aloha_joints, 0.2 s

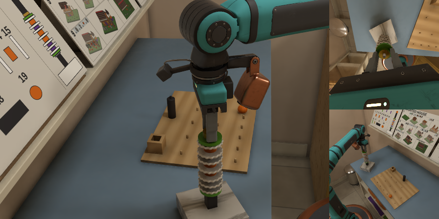R joints -33 -5 92 0 92 -165, 518 298 1076, 0 0 -100, 31 -95 0, 34. Camera 423 1002 1564, 22 -83 -52, -97 -22 -7
[-0.576, -0.080, 1.614, 0.003, 1.608, -2.880, 0.31]

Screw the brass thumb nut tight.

[-0.578, -0.081, 1.615, -0.004, 1.607, -2.875, 0.00]
